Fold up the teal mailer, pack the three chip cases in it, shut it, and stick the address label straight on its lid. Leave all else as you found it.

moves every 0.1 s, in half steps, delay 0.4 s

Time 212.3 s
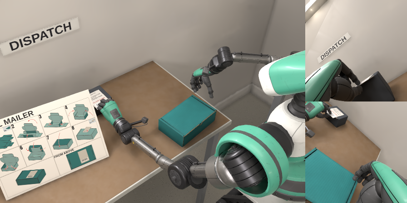C543 R555740525506599485429515568069t515489623i521571626m504574626r488572621l472574609e654704527 L447762522445547569529588463000t515461625i516445626m506456574r490460566l479461560e531738418

L498466501m500500497r500500497
L497464502t501489496m500500497l501500498
L496466505i502512495m500500497r500500497l500500498
L495466506503500498500m500500497l500500498
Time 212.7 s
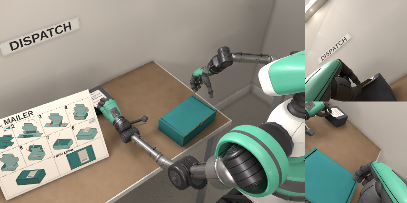C543 R555740525506599485429515568069t515489623i521571626m504574626r488572621l472574609e654704527 L447760523445547569529588463000t515459623i517448625m506456572r490460564l479461557e531738418

L493466508505500494500m500500497r500499497l500500498
L494460505509500488500m500500497r500499497l500499498
L497454500513500483500
L502446493514500482500m500499497
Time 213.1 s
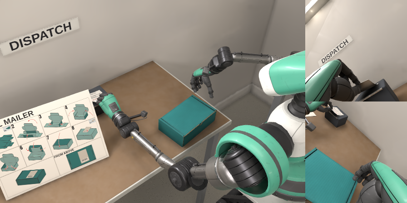C543 R555740525506599485429515568069t515489623i521571626m504574626r488572621l472574609e654704527 L447753524445547569529588463000t515459623i517449625m506456568r490460560l479460554e531739417

L505442489514500482500r500499499l500499499
L502460493509500488500
hold
L500500500t502490496r499499499
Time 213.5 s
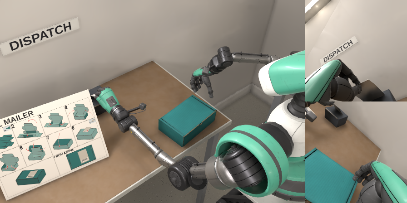C543 R555740525506599485429515568069t515489623i521571626m504574626r488572621l472574609e654704527 L446745525449547572536588469000t515459623i517449625m506456565r490459557l479459552e531738417

hold
hold
hold
hold
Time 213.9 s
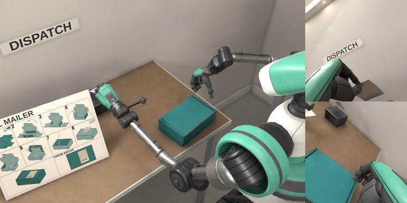C543 R555740525506599485429515568069t515489623i521571626m504574626r488572621l472574609e654704527 L446737523453546575544586475000t515459623i517449625m506455563r490458557l478459551e532740416

hold
Le494498495
hold
hold
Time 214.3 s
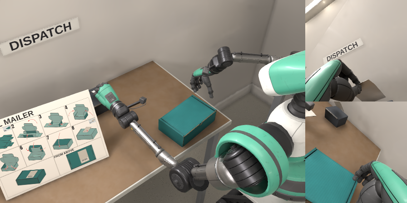C543 R555740525506599485429515568069t515489623i521571626m504574626r488572621l472574609e654704527 L446737523453546575544586475000t515459623i517449625m506455563r490458556l478458551e532740416

Le492500493
hold
hold
Le487498489
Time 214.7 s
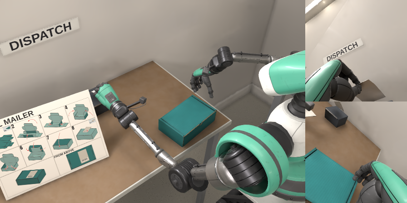C543 R555740525506599485429515568069t515489623i521571626m504574626r488572621l472574609e654704527 L446737523453546575544586475000t515459623i517449625m506455563r490458556l478458551e531739416

hold
L500498500e479494485
hold
Le470488480
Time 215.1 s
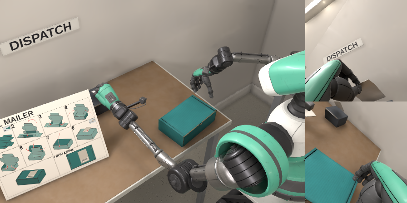C543 R555740525506599485429515568069t515489623i521571626m504574626r488572621l472574609e654704527 L446737523453546575544586475000t515459623i517449625m506455563r490458556l478458551e530739415

Le461484474
Le457480472
L500500500500502500500e458476476
L500498500e456470478
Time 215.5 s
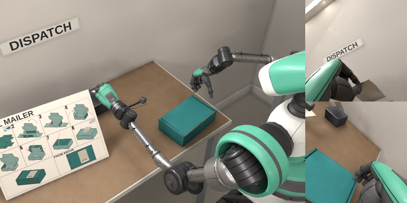C543 R555740525506599485429515568069t515489623i521571626m504574626r488572621l472574609e654704527 L446737523452546575544586475000t515459623i517449625m506455563r490458556l478458551e527738413

Le459466481
Le459464485
Rt500511502i500503500m500501500r500503500l500503500 L521496495e471478477
R500496500t500516502 L563496488500498500500e493506463
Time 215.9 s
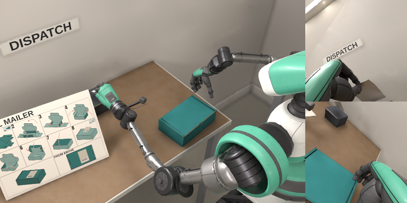C543 R555740525506599485429515568069t515489623i521571626m504574626r488572621l472574609e654704527 L446737524453546575544586474000t515459623i517449625m506455563r490458556l478458551e519734407

R500494500500498500500t500516501 L601494486500496500500e511524457
R503492500500496500500t500512500 L616492482500496500500e519530461
R501494502501494502500t500510500 L616490482e521528467
R501496504501492502500t500512500 L614492483501496502500e522528476
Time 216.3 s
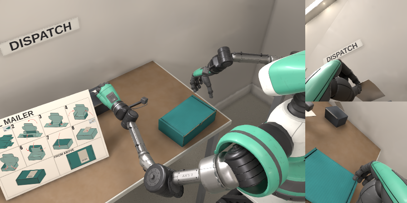C543 R555740525506599485429515568065t515494624i521573626m504574626r488573621l472575609e654704527 L450737523453546575544586475000t515459623i517449625m506455563r490458556l478458551e511728403

R501496504501490502500t500504500i500498500m500499500 L613492484
R501496504500488500500t501515498i500491498m500495498 L613494484500496500500
R500494507500486503500t500504500i500500499m500500499 L613492484
R502496509500482503500t500509499i500498500m500499500 L615492485501496502500
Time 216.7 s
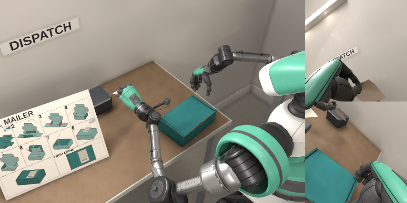C543 R555739526506599485426515566050t515510625i521574626m504574626r488575621l472577609e654703527 L473736519451546574544586475000t515459623i517449625m506455563r490458556l478458551e514733394

R503496510501476502500t499498501i500505501m500503501 L615492485501496502500
R501498512502472503500 L614494483502496499500
R502498516502466506500 L613496484502496499500
R503500518502458506500t500499500 L611498486501496502500
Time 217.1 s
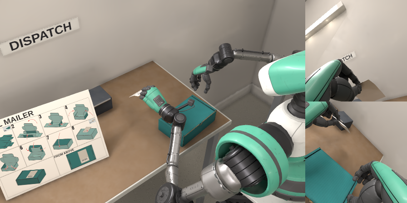C543 R555738527507599486420514559035t516521624i521570624m504572624r488575621l472577609e655703527 L497735516449547572545586476000t515459623i517449625m506455563r490458556l478458551e520739391

R504500522502450506500 L605500488e547520517
R503502525502446506500 L592502490500498500500e542516516
R503504525502444506500 L576504492500498500500t503490496r500499500e539514516
R503504525502444506500 L560508493500498500500e535512511
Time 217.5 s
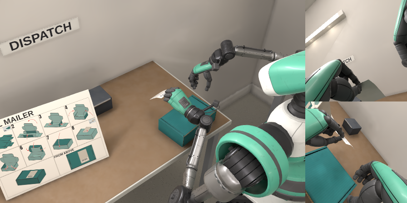C543 R556738529507599489410511543039t515520625i521573625m504574625r488575621l472577609e658702527 L519735513447546571546586478000t515459623i517449625m506455563r490458556l478458551e530746393

R503504525503442508500 L548508495500498500500e521506512
R503504525503442508500 L536508496e509500513
R503506525503442508500 L526508498e507500510
R502504526503442508500 L519508499e509500506
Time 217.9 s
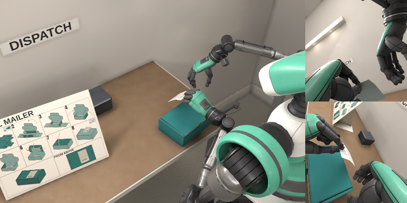C543 R557739535507600493400507501040t515519625i521573625m504574625r488575621l472577609e659703527 L540735510445546570546586479000t515459623i517449625m506455563r490457556l478458551e539750396

R503506525503442508500 L513510501
R503506525505444506500 L507512500
R503504520504454505500 L503510500500498500500
R501500512502474503500
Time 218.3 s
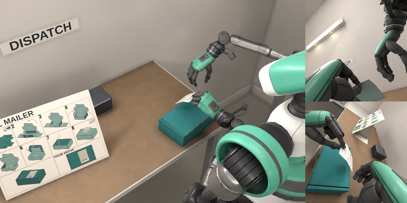C543 R557740541504600497409502460040t515519625i521574625m504574625r488575621l472577609e655703527 L547737510445546570546587480000t516459623i517449625m506455563r490457556l478458551e543750398

hold
hold
hold
hold
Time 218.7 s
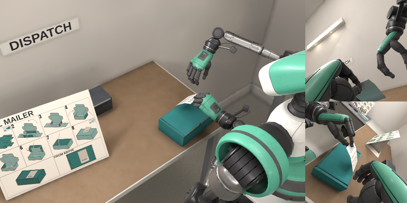C543 R558742546500600500429500430040t515519625i521574625m504574625r488575621l472577609e646703527 L549739510444546569546586480000t516459623i517449625m506455563r490457556l478458551e544751399

hold
R498500501 L498500501
hold
hold
R500500500 L500498500
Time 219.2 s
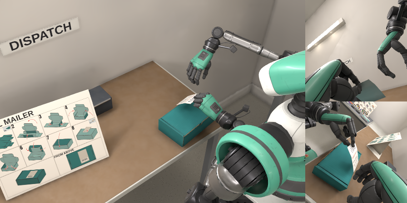C543 R558742546500600500430500429040t515519625i521574625m504574625r488575621l472577609e645703527 L549739510444546569546586480000t516459623i517449625m506455563r490457556l478458551e544751399

hold
L500500500
L504514502493498508500
R498500497 L510530503486494515500
R483510483500502500500 L510534503488494511500
R465522466 L507530500
R452526451 L508530491
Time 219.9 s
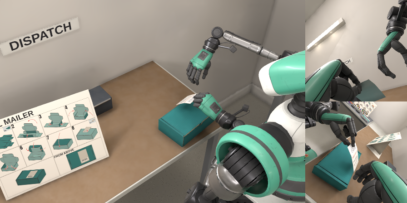C543 R558742546500600500430500429040t515519625i521574625m504574625r488575621l472577609e644703527 L548739510444546569546586480000t516459623i517449625m506455563r490457556l478458551e544751399

R447526442e471510494 L513532483
R448528436 L514534482
R454530437500500500500 L513534488
R463536446 L510532493e500502497
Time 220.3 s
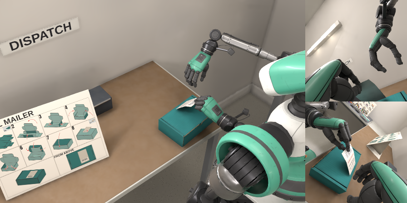C543 R554744543499600500429500430040t515519625i521574625m504574625r488575621l472577609e643705527 L550746510439546564541588475000t516459623i517449625m506455563r490457556l478458551e546751400

R474536457 L506526495
R484526475 L502514496
L502504499
hold
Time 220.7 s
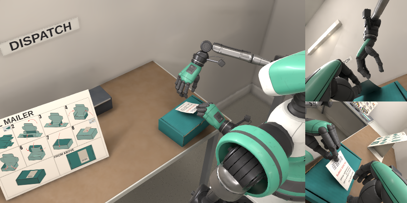C543 R544749531500600500429500430040t515519625i521574625m504574625r488575621l472577609e637708525 L552752507439547564541588475000t516459623i517449625m506455563r490457556l478458551e548752397

hold
hold
hold
R498516497
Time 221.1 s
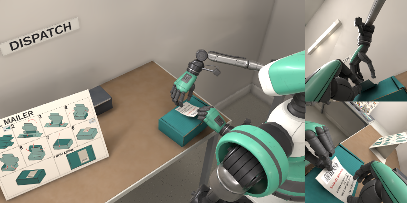C543 R539755524500600500429500430040t515519625i521574625m504574625r488575621l472577609e634711523 L553756506439546564541588475000t516459623i517449625m506455563r490457556l478458551e548752397

R496530495
R498530497
R499520498
R500510500
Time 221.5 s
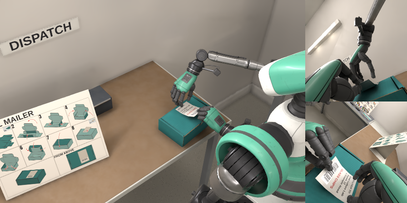C543 R539755524500600500429500430040t515519625i521574625m504574625r488575621l472577609e634711523 L553756506439547564541588475000t516459623i517449625m506455563r490457556l478458551e548752397

hold
hold
Rt500501500 Lt501495499i501506498
Lt500501500i500501500
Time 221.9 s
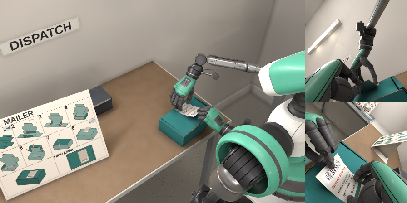C543 R539760523500600500429500430040t515519625i521574625m504574625r488575621l472577609e634713522 L553756506439547564541588475000t516459623i517449625m506455563r490457556l478458551e548752397

Li500499500
Rm499500501 Lt500502500i500498500
Lt500502500i499497500
Lt500503500i499497500
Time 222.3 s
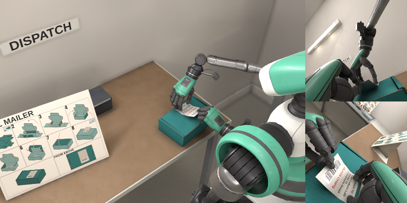C543 R539760523500600500429500430040t515519624i521574625m504574625r488575621l472577609e634713522 L554756506439546564541588475000t516460623i517449625m506455563r490457556l478458551e548752397

Rt500502500 Lt500510500i499490500m500501504r500502503l500501501
Lt500512500i499490500r500501503l501502505
Rm500501500 Lt500512501m500501508r500502507l500501504
Lt500508501i499495501m500500505l500501503
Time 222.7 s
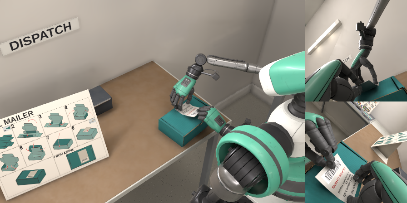C543 R539760523499600500429500429040t515519625i521574625m504574625r488575621l472577609e634713522 L554756506439546564541588475000t515462623i517447625m506455563r490457556l478458551e548752397

Lt501505501m500499504r500500504l500500502
Rt500503499 Lm500500502r500500502
L503500498t501501500m500500502r500500502l501500502
Rm500501501 L507500492t501499500m500500502
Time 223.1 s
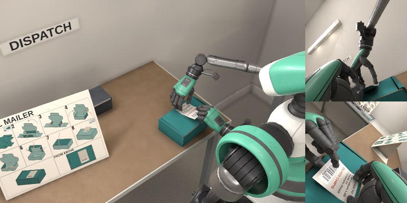C543 R539760523499600500429500429040t515519625i521574625m504574625r488575621l472577609e634713522 L553756506439546564541588475013t514474624i516437625m506456569r490459561l478460555e548752397

Rt500502500 L515500484t501498500m500500502l500500502
Ri500501500 L527500475t501497500r500501501l500500502
Rt499500500 L535502467t501497500
Rt498499501 L540504460t500497499m500500501
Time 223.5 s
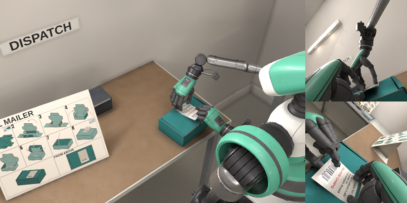C543 R539760523500600500429500429038t515520624i521573625m504574625r488575621l472577609e634713522 L554756506439546564541588475017t515478625i515435626m506456572r490459565l478460557e548752397

Rt497498500 L536506458493508498500e498502470
Rt498498501 L526512464481520494500t500498499
Rt500498500m500499499 L512518472471528491500t499499500
L507526475469532491500
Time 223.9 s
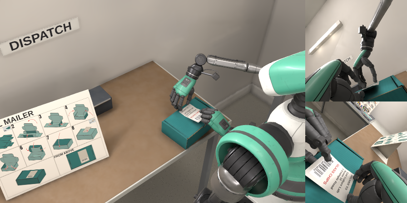C543 R539760523499600500429499429037t517522624i521574625m504574626r488575621l472577609e634713522 L558757502439546564541588475014t516475625i515435626m507456573r490460566l478460559e550753395

Ri499502501 L501540482471530491500t498506502
Ri499500500 L492560493474526492500t497512503
L482566506481518494500t496520505
Ri500499500 L473562517488510497500t494531508i500502499
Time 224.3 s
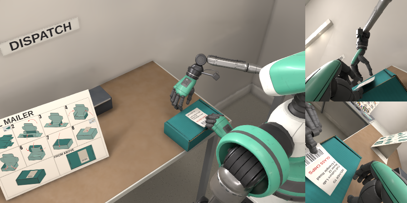C543 R539761523499600500429499429039t514520624i521574625m504574625r488575621l472577609e634713522 L564760494451558565539581457005t517465622i515435626m507456574r490460566l478460559e546752386

R500504500 L473556520t494541511i501506499
R505504494499500498500 L476550515t493551513i501510498
R512504489 Lt492558512i502512498
R514506485i504501500 Lt492561511i502513498
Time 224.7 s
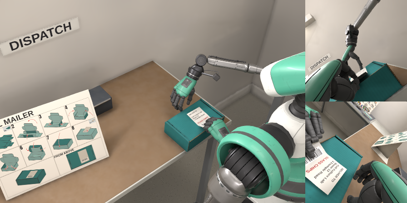C543 R539761522499600500429500430040t515519624i520574625m504574625r488575621l472577609e634713522 L564765493465568564535573441000t519444614i514429627m507456574r490460566l478460559e538750380

R516506481i506500500 Lt492561510i502513497
R496504505499500498500 L496502505500500500500t492560510i501513497
R493506508499498498500i508499500 Lt492559510i502513497
Lt492552506i500505499
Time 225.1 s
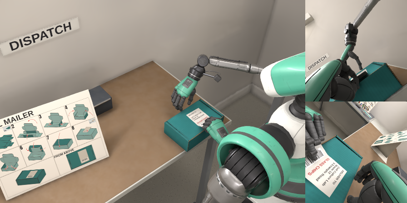C543 R540761522499600502427500431040t515519624i516574625m504574625r488575621l472577609e636713522 L564765493467568565534573441000t520444613i514429626m507456574r490460566l478460559e537749380

Ri503499500 Lt494547503i499496501
L494532502i499493502
Ri501499500
Ri501499500 Li499496501
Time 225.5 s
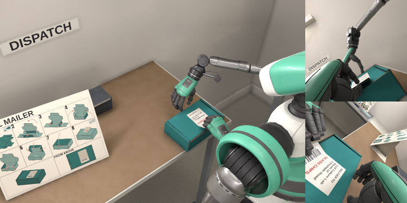C543 R540761523498600502426500432040t515519624i522575625m504574625r488575621l472577609e636713522 L564761494467567567534574442000t518460621i516442624m507456574r490460566l478460559e537749380

Rt500498500i501501500m500502500r500502500l500502500 Lt495533504i500500501
R501496502t500493500i501508500m500508500r500508500l501506500 Lt496516504i500504500
R503482500t500487500i501515500m500513500r500513500l500513500 Lt497512503i500505500
R505472496t500483500i502523499m500517500r500517500l501513499 Lt498512504i501506500
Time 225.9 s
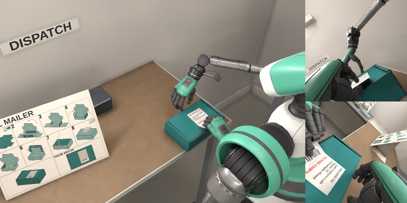C543 R540760523498600502427500432040t515519624i523574625m504574625r488575621l472577609e636713522 L564761494467567567534574442000t518461621i515437625m507456574r490460566l478460559e537749380

R510468490499500498500t500482500i500525498m500518500r500516500l500512497
R517474485t500483499i498514500m500517500r500517500l500512495 Lt498511504i501506498m500500499
R522482479499502498500i497504501l499511495 Lt498507503i502512496m500500497r500500497l501500498
R525490477498504497500i498500501l499509496 Lt498503502i502516494
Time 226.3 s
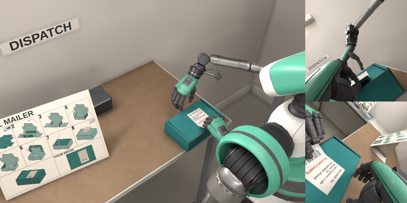C543 R540758522498600502427500431058t515511624i523584625m504583625r488584622l472587610e637713522 L564762494467568566534574442000t518454619i515439626m507456574r490460566l478460559e537749379

R527496475 Lm500500497r500500497l501500497
R528500474496502498500 Lm500500497r500500497
R528502474 Lm500500497r500500497l501500498
R528504474499502498500 Lm500500497r500500497l501500498
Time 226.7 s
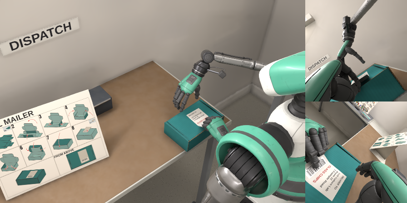C543 R544753519499600501426500432096t514492624i522602625m504602625r487603622l472600604e641711524 L564763494467567566534574442000t518452619i516439626m507456573r490460565l479460559e537749380

R525506477499502498500
R515514484 Lm500500497r500499497l500500498
R505522494
R500524500 Lm500500497r500499497l500500498
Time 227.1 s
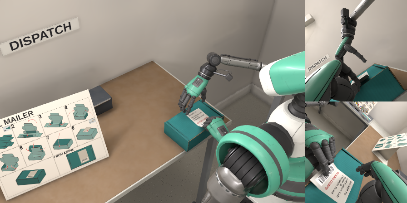C543 R550752513500600500425500434096t514491624i521603625m504603625r487604622l472602603e647712524 L564763494467567566534574442000t518451619i515439626m507456569r490460561l479460556e537749380

R498524501
R498522501e502500499 Lm500500497r500499498l500499498
R500520503
R500516503
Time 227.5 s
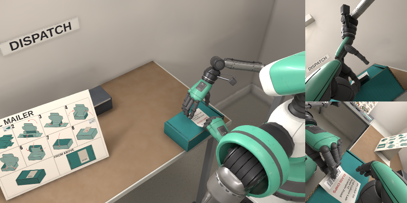C543 R554755510501600500425500434096t515491624i521603625m504603625r487604622l472602603e651713523 L564763494467567566534574442000t518451619i515439626m507456566r490460558l479460553e537749380

R498516501 Lm500499499r499498499l500499499
R498508501
hold
hold
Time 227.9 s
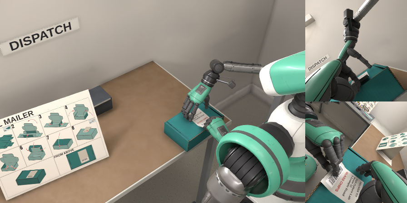C543 R554760510501600500425500434096t514491624i521603625m504603625r487604622l472602603e652714523 L564763494467567566534574442000t518451619i515439626m507456563r490459556l478459551e537749380

R498506501 L497508502
Rm500501501 L497500502
L495494504
L495490504t499500500i503515495
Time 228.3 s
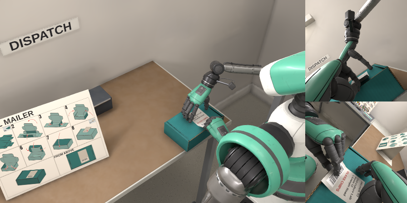C543 R554760510500600499425499434096t515491624i521603625m504603625r487604622l472602603e652714523 L564763494467567566534574442000t518451619i515439626m507455562r490457556l478458551e537749380

L494486505t499495498i502511496
L494486505t499492497i501508498
Rm499502500 L495490504
Lt500491497
